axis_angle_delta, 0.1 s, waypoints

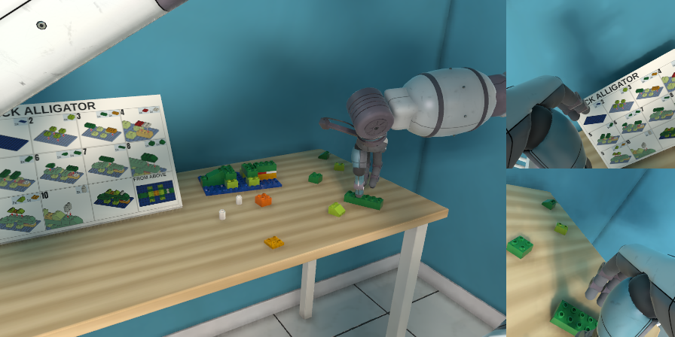R 470 -278 794, 2 -3 -100, 45 -89 3, 48, tips 22 24 153, 30 92 154, 6 92 154. L 637 451 1133, 0 0 -100, -100 0 0, 119, tips 21 14 152, 30 -130 154, 6 -130 154. Base. Camera -151 461 1199, 78 -50 -37, -53 -85 1

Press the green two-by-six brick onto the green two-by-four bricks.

right position: 0.0 0.0 0.0; gripper: 4.8; thumb: 0.0 0.0 0.0; index: 0.0 0.0 0.0; middle: 0.0 -0.1 0.0
left position: 0.0 0.1 -0.1; rotation: -0.99 0.16 0.03 0.3
base: 0.0 -0.1 0.0
